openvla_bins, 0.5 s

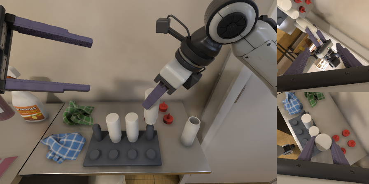R 41 24 393, -38 54 75, 59 -49 64, 45. L -109 -55 257, 88 6 47, 0 -99 13, 85. Base. Head 0 37. Camera 1379, 0 -80 -60

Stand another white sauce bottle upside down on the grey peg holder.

128 135 133 129 128 126 80 128 128 128 128 128 128 169 128 128 128 128 128
